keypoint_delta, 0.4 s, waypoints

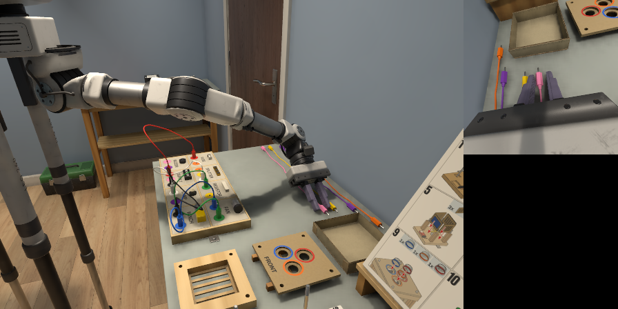R 232 470 658, 25 61 -75, -95 -1 -32, 23. Base. Camera 1285, -1 43 90, 100 3 0

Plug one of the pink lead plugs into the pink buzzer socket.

R500500499478500494522500509 B500500500
